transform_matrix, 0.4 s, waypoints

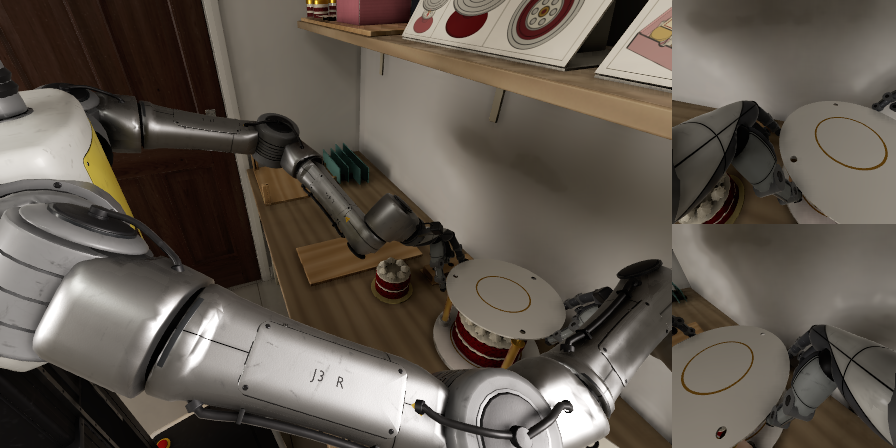R 760 -418 171, -14 52 -85, 97 23 -2, 58, tips 10 0 134, 16 102 135, 7 47 79, -11 44 70. L 699 -210 172, 16 -50 -85, -94 -33 2, 58, tips 10 0 134, 15 -102 135, 7 -47 79, -11 -44 70. Base. Camera 178 -530 709, 44 69 -58, 84 -55 -2
right matrix: -0.179 0.974 -0.141 0.760 0.826 0.227 0.515 -0.418 0.534 -0.024 -0.845 0.171; gripper: 0.058; thumb: 0.010 0.000 0.134; index: 0.016 0.102 0.135; middle: 0.007 0.047 0.079; ring: -0.011 0.044 0.070
left matrix: 0.290 -0.944 0.157 0.699 -0.798 -0.329 -0.505 -0.210 0.528 0.022 -0.849 0.172; gripper: 0.058; thumb: 0.010 0.000 0.134; index: 0.015 -0.102 0.135; middle: 0.007 -0.047 0.079; ring: -0.011 -0.044 0.070
base: 0.000 0.000 0.000

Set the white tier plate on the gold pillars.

right matrix: -0.187 0.976 -0.114 0.759 0.815 0.219 0.536 -0.419 0.548 0.007 -0.837 0.161; gripper: 0.057; thumb: 0.009 0.001 0.134; index: 0.017 0.101 0.135
left matrix: 0.269 -0.947 0.175 0.700 -0.812 -0.321 -0.487 -0.211 0.517 -0.012 -0.856 0.165; gripper: 0.057; thumb: 0.011 0.000 0.134; index: 0.016 -0.101 0.135; middle: 0.007 -0.047 0.078; ring: -0.011 -0.043 0.070
